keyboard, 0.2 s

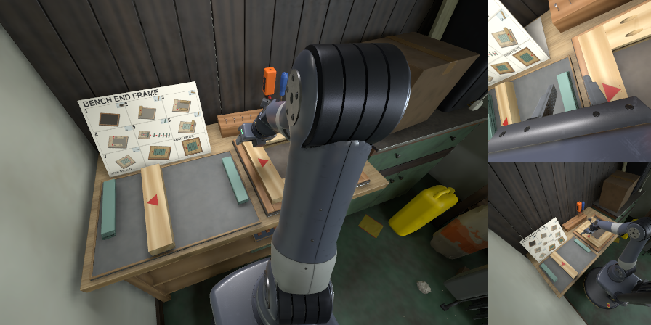R 8 516 555, -35 82 45, 92 22 32, 51. Base. Head -20 49. Camera 680, 0 75 66, 100 0 0

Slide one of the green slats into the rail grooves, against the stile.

> a15 f19 s38 k11 q2 l6
